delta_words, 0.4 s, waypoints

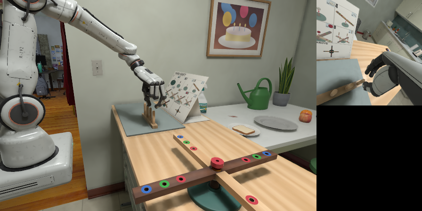R -23 229 817, 0 100 -1, 90 0 -43, 27, tips 21 43 176, 33 91 178, 9 91 178, -14 57 94, -30 55 85. Base. Camera 367, 0 28 96, 100 -1 0

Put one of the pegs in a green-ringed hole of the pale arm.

R down 47 near 1 open 1t500500500i500500500m500500500r500500500l500500500
